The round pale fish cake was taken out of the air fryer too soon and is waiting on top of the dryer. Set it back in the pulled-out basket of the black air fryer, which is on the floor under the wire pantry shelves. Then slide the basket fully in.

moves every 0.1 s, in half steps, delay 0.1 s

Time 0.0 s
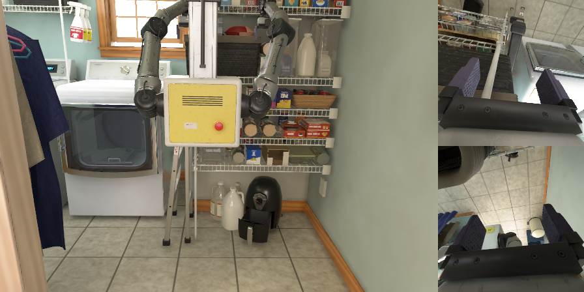C516 R562479704500600500600500502094e570473633 L456479701500600500400500497094e423474639

hold
R499506497 L488510497
R497516493 L469528490
R495526490e531504484 L444548484
R493530489e542508486 L427564478e385504473
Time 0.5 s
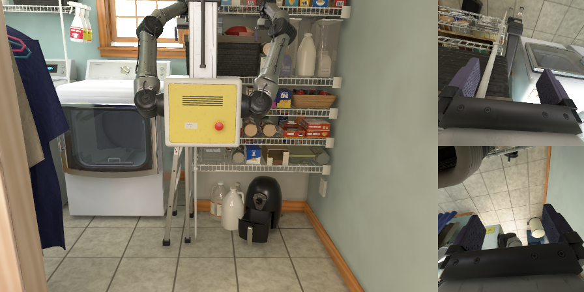C516 R561482703500600500600500502094e573473631 L450485700500600500400500497094e413472635

R494534487e546512486 L418574477
R492536486e546514486 L416576476
R493540484e547518489 L416576476e390532476
R492542483e547522492 L414576475e390546483
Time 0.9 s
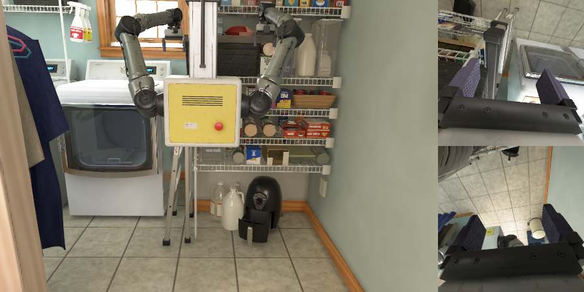C516 R560489700500600500600500502094e582476628 L433500695500600500400500498094e389476630

R492544483e546524494 L414576475e398546478
R492546483e547528496 L414576475e408548473
R493546481e545530500 L416576476e408560478
R491548480e542534500 L415576477
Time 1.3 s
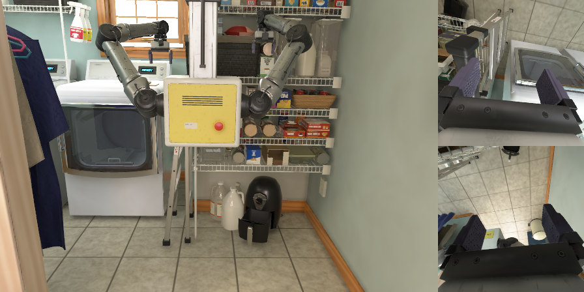C516 R558499696500600500600500502094e592482628 L416516690500600500400500497094e368487625

R490548482e540534504 L413576476
R492546483e535530501 L414576475
R493544481 L415576473e424580471
R493546481 L417576474
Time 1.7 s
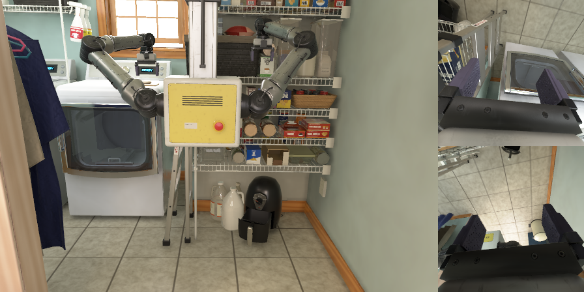C516 R557508692500600500600500502094e599488627 L398532684500600500400500498094e352501618

R492544483 L415576477
R492542486 L415576477
R492536486 L416574476
R494534487 L421572476
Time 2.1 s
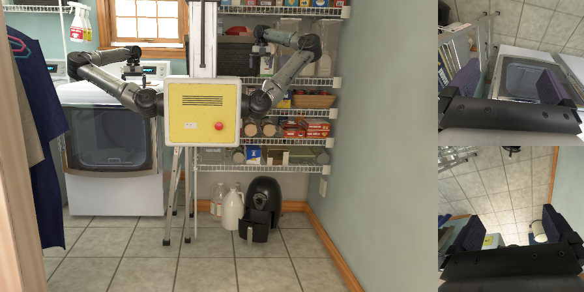C516 R555516690500600500600500502094e603490626 L383546680500600500400500498094e343514612

R494530487e516520501 L435560480e468570464
R495526490e516524505 L450546485
R497518493e511518505 L472526492
hold
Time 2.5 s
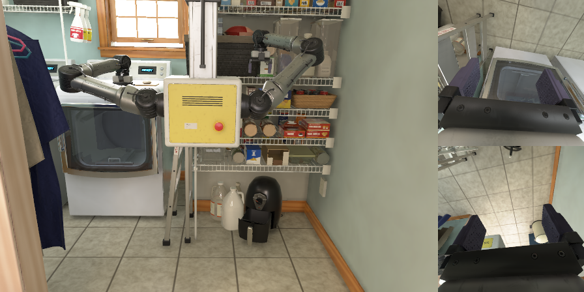C516 R554523687500600500600500502094e606495627 L370558676500600500400500498094e336529604

hold
hold
B501500499
B507500490
B516500474
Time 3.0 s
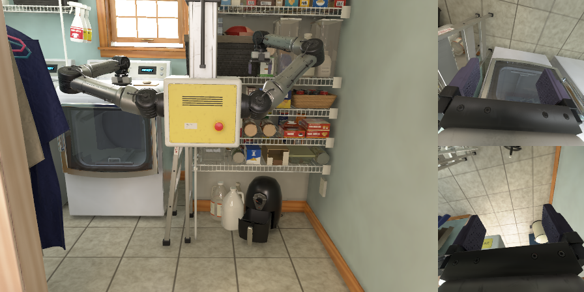C516 R554523687500600500600500502094e607495627 L370558676500600500400500498094e336529606

L500498504 B528500457
B538501443
B544503433
B547506428
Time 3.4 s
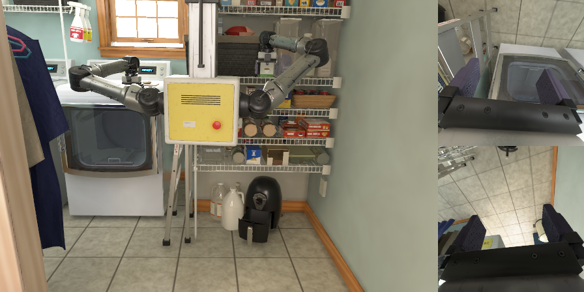C516 R568523689500600500599500489094e613495621 L384558703500600500401500511094e342529642

B546508429
B542509435
B534509445
B525508459
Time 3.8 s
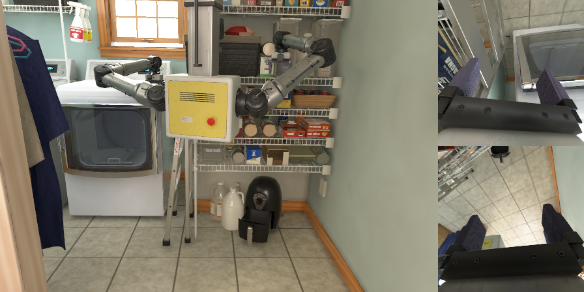C516 R586523690500600500595500470094e616495614 L408558739500600500405500530094e353529685

B514505476
hold
hold
hold
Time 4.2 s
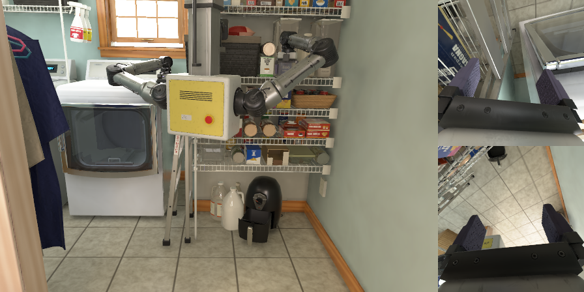C516 R590523689500600500593500464094e616495613 L416558749500600500407500536094e357529694

hold
hold
hold
hold
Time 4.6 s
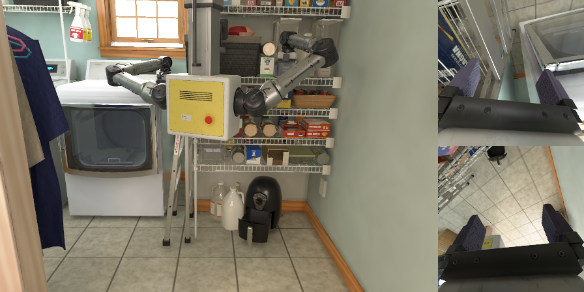C516 R590523688500600500593500464094e616495613 L415558748500600500407500536094e357529694

hold
L499498502500498500500
L497496508503492499500
L497490517504484500500
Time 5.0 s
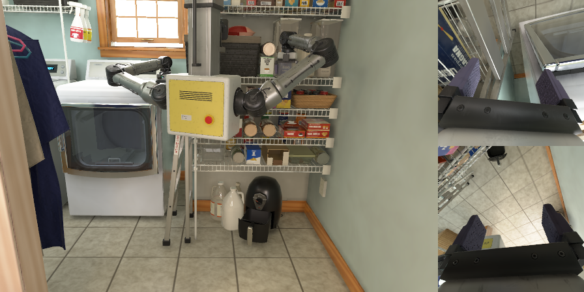C516 R590523688500600500593500464094e616495613 L415558748500600500406500535094e357529694

L493484526506476499500
L491478537508466498500
L487472546511456497500
L484468552512448496500e511492512
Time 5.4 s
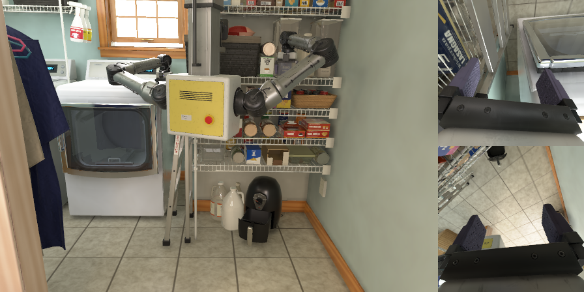C516 R590523688500600500593500464094e616495613 L414554755501600505401500515094e358527696

L480462558514442492500e512496515
L477458563515434491500e514494516
L475454567516428489500e517490518
L471452569516422486500e521490520
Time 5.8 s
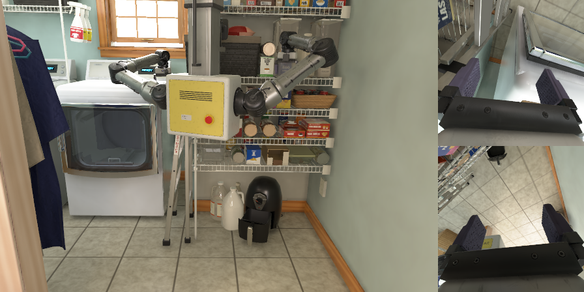C516 R590523688500600500593500464094e616495613 L409546767502599515404506472094e361525699

L467448571518416483500e522490521
L464448569517412480500e522488518
L460448567517410477500e524490522
L459452566516408475500e526492523
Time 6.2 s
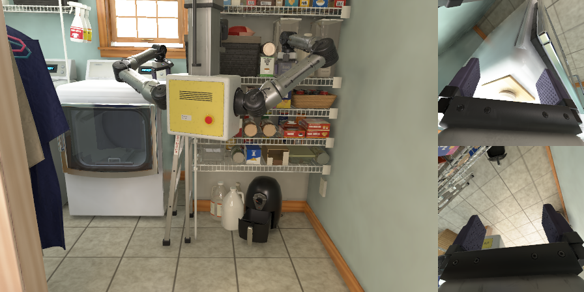C516 R590523688500600500593500464094e616495613 L402535781501596527439522424094e366523703

L455456564516408470500e526494523
L453460560515406469500e527494521
L452466555513408468500e527494521
L452474550511410467500e527496521
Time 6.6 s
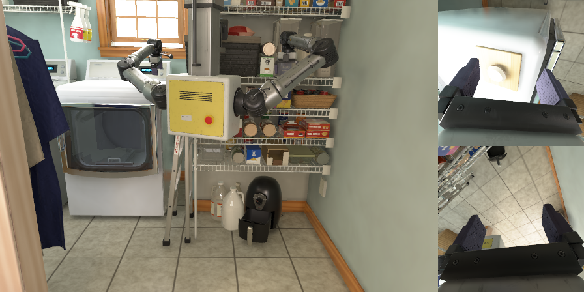C516 R590523688500600500593500464094e616495613 L393527794500593537504537407094e372521708

L451480545511412464500e525500520
L452488539508414465500e527502521
L455496533507418467500e525502520
L459502531506422468500e525502520
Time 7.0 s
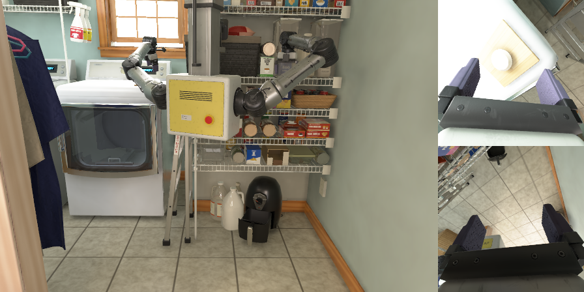C516 R590523688500600500593500464094e616495613 L384523802499591542559534427094e376521712

L461508525505428470500e522504518
L464512520502434471500e521504515
L466516517502440475500e519504514
L473516514499448478500e520504513
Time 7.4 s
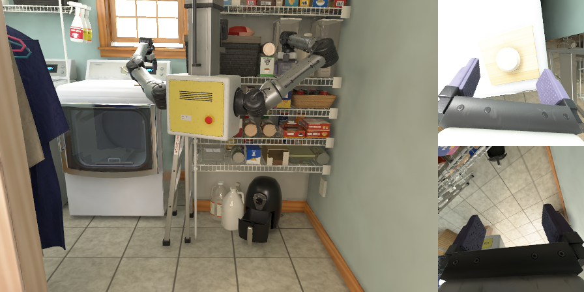C516 R590523688500600500593500464094e616495613 L375525807497591542595515474094e382522716

L479518511500456481500
L483516508501464484500
L485514505500472488500
L491510504500480493500
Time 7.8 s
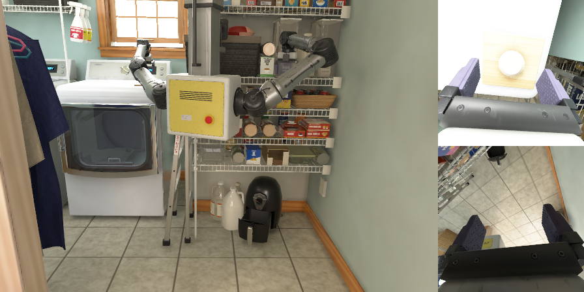C516 R590523688500600500593500464094e616495613 L371528810496591541600503504094e385522718

L494506501499490497500
L499502502498496499500
hold
hold
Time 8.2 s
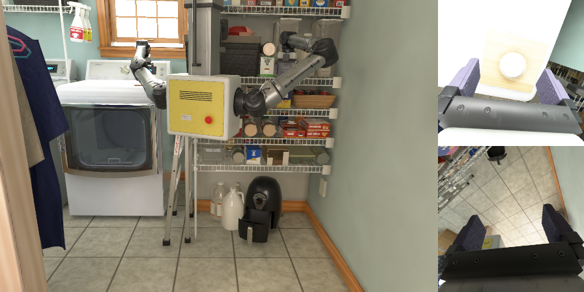C516 R590523688500600500593500464094e616495613 L370529810495591540599500511094e386522719

hold
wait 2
L498500499
hold
L499500497
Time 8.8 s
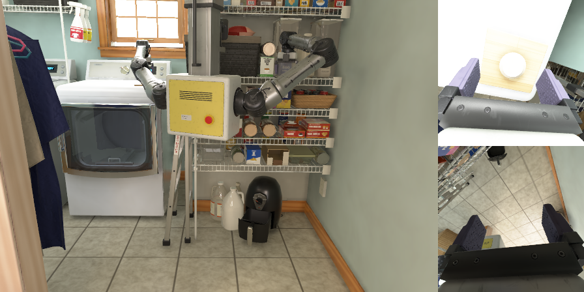C516 R590523688500600500593500464094e616495613 L370529810495591540599500511094e386522719

hold
L500500500
hold
L503508502
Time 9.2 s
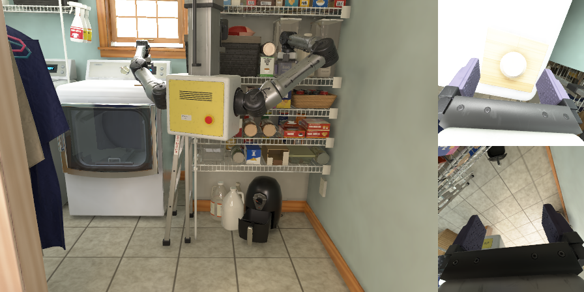C516 R590523688500600500593500464094e616495613 L370529810495591540599500511094e385522719

L508526505
L511542509501500498500
L514550508
L510552506
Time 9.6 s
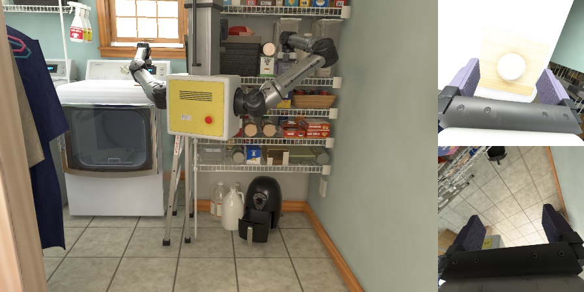C516 R590523688500600500593500464094e616495613 L371534811496591540599500511094e383526718

L507550504
L501544503
L500536500
L500524500
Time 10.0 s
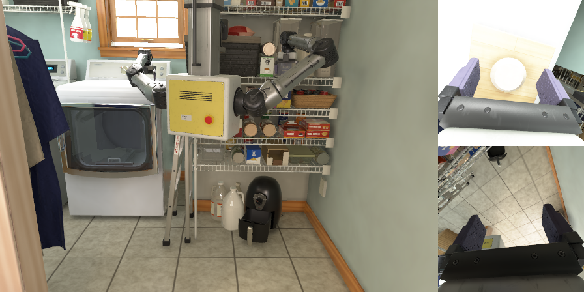C516 R590523688500600500593500464094e616495613 L373545812496591541599500511094e378533717

L500510500
hold
hold
L500500500500500500460
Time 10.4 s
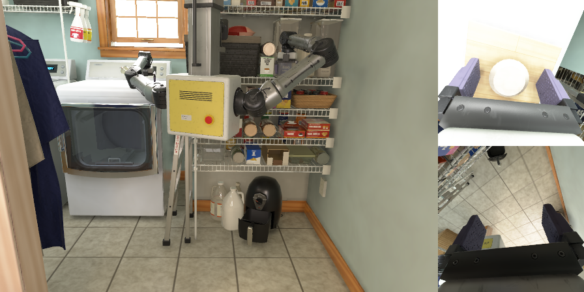C516 R590523688500600500593500464094e616495613 L373547812496591541599499511094e377534717

L500500500500500500460
L500500500500500500460
L500500500500500500460
L500500500500500500460
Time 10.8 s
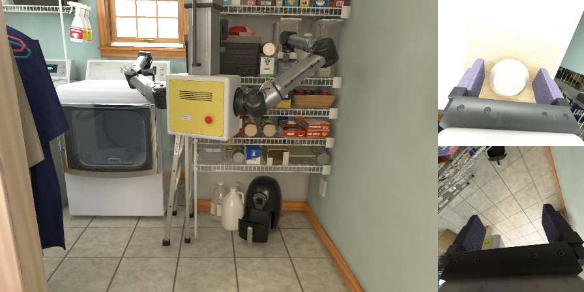C516 R590523688500600500593500464094e616495613 L373547812496591541599499511071e377534717

L500500500500500500460
L500500500500500500460
L500500500500500500490
L500500500500500500490
L500500500500500500490
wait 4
L500480500
